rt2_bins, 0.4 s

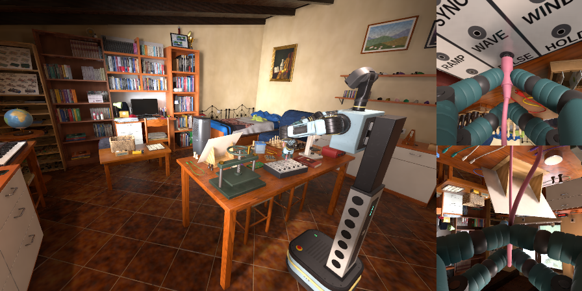R 518 -85 1118, 61 61 -50, -71 71 0, 0, tips 19 -4 110, 19 6 109, -19 7 129, -19 -7 129. L 529 -82 850, 42 -43 -80, 71 70 0, 3, tips 18 8 130, 19 -12 130, -19 -5 130, -19 4 131. Base. Camera -393 1306 1457, 78 -54 -33, -55 -83 4

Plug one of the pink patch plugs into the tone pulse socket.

0 128 128 128 128 128 128 255 128 128 128 128 128 128 128 128 128 128 128 128 128 128 126 128 128 128 255 128 126 125 128 127 131 128 128 128 128 128 128 128 128 128
